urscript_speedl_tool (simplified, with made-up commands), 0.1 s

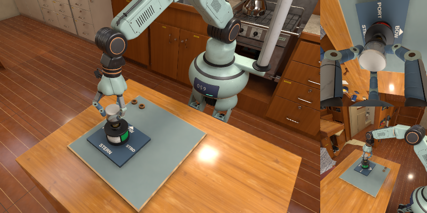R -167 537 549, -9 98 -17, 96 13 25, 48, tips 0 -32 146, 28 17 146, -27 16 146. Base. Camera 713, 0 68 73, 100 0 0

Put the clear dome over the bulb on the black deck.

speedl(in_tool([0.010, 0.014, 0.075, 0.00, 0.00, 0.00]), a=5)
rq_move(195)
set_thumb([0.000, 0.000, 0.000])
set_index([0.000, 0.000, 0.000])
set_middle([0.000, 0.000, 0.000])
set_base([0.000, 0.000, 0.00])
